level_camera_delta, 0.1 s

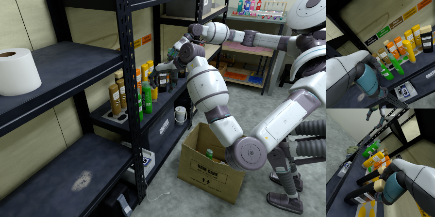R 74 541 1428, -38 92 10, -64 -19 -74, 32, tips 22 27 153, 29 79 154, 5 80 154. L -1 495 938, -13 99 7, 87 15 -46, 60, tips 21 -17 153, 30 -98 154, 6 -98 154. Base. Camera 1339, 0 55 83, 100 0 0

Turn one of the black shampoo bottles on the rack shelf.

R506502494499495499485t501526493i500485496m500492497 L500500500500500500501t500500500m500500500 B500500500
